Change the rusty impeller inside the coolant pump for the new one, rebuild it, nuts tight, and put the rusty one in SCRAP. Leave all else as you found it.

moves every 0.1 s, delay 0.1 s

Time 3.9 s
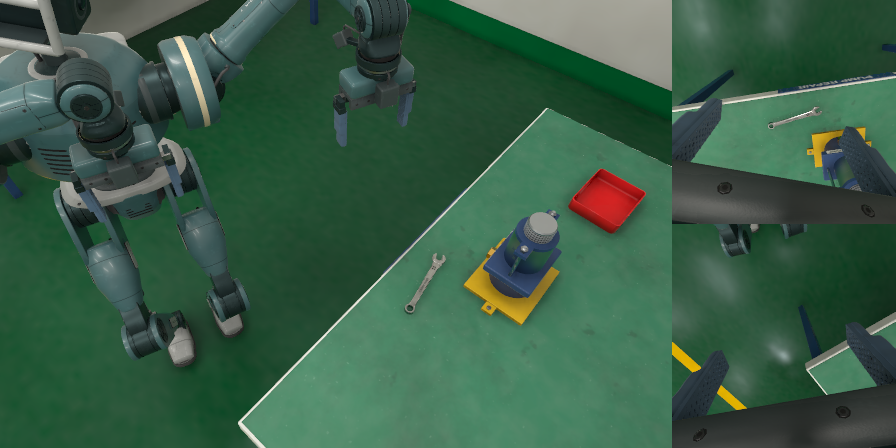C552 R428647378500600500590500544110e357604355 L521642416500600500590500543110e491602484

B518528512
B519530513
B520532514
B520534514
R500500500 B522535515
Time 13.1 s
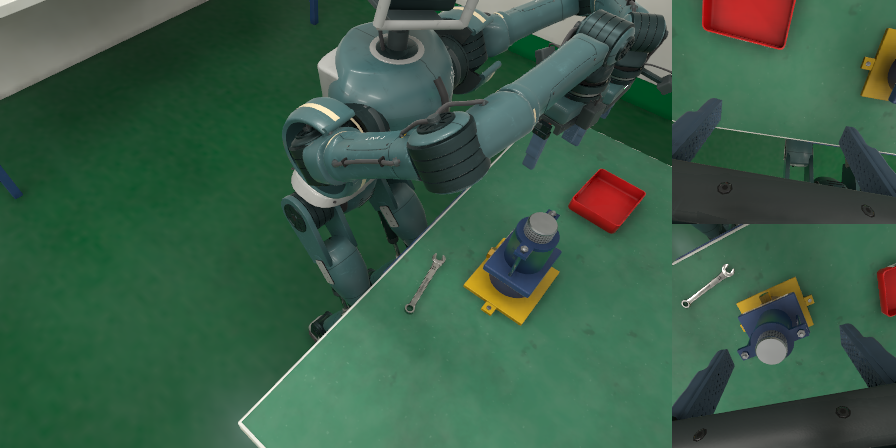C552 R593649406500600500587500550090e533603360 L634668446500600500429500430110e644632518

R478510473500546500460e467492484 L500500500
R479510475500547500460e468491488 L498500498500500500460
R480509476500548500460e469492490 L492501487500499500460
R480510476500548500460e470493492 L484502474500498501460
R480509476500548500467e470493494 L476502463500497501460
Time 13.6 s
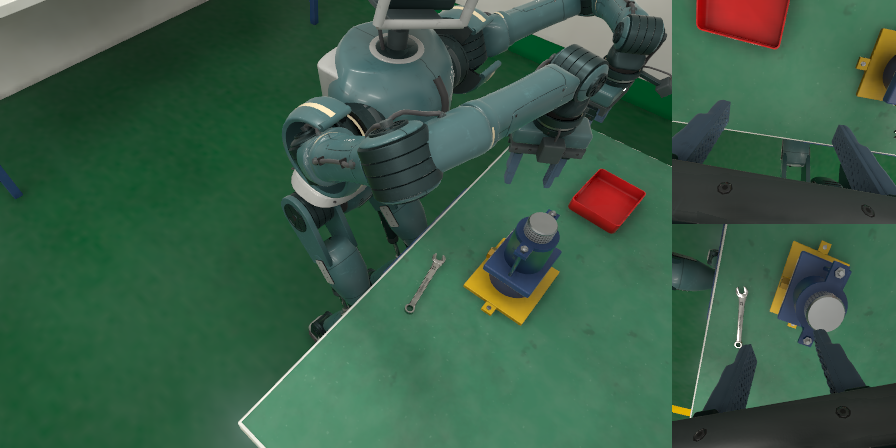C552 R582654393500600500595500468045e517600354 L631668441500600500430500429087e645630513

R480509477500549500500e471494496 L472502456500496500460
R481509478500549500500e472495497 L470503453500495500460e501482447
R481509477500549500500e473495498 L470503452500495500460e497484446
R482508477500549500500e473495500 L470502453500496500461e494487447
R482508478500549500500e474495501 L471502455500496501500e491490449
